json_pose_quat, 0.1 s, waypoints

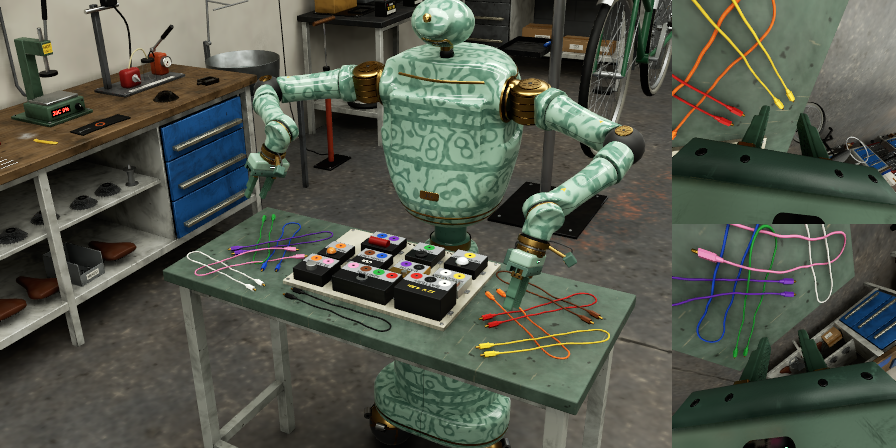R 408 -416 1025, 16 -41 -90, 88 -35 31, 40. L 535 397 970, 39 -13 -91, 92 0 40, 40. Base. Camera 1938 888 1877, -75 -51 -43, -54 84 -5
{"right": {"position": [0.408, -0.416, 1.025], "rotation": [0.221, 0.819, 0.528, -0.044], "gripper": 0.040}, "left": {"position": [0.535, 0.397, 0.970], "rotation": [0.189, 0.700, 0.681, 0.097], "gripper": 0.040}, "base": [0.000, 0.000, 0.000]}

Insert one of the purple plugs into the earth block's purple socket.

{"right": {"position": [0.413, -0.421, 1.014], "rotation": [0.256, 0.768, 0.583, -0.065]}, "left": {"position": [0.533, 0.398, 0.975], "rotation": [0.152, 0.756, 0.626, 0.118]}}
